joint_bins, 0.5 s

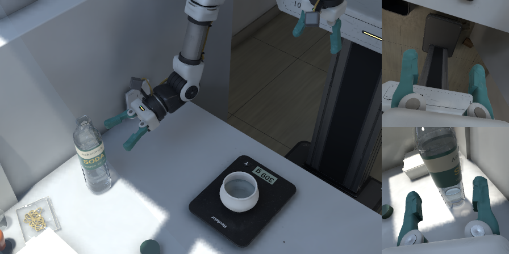R joints 7 78 1 83 6 -56 -3, 648 -260 936, 95 -20 -26, -20 -98 1, 72. L joints -22 0 5 125 0 55 28, 339 33 1173, 0 0 -100, 0 -100 0, 72. Torso joints 799. Camera 1106 390 1770, -51 -47 -72, -66 75 -2

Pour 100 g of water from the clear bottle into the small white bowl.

128 122 128 141 128 122 128 255 128 128 128 128 128 128 128 255 128
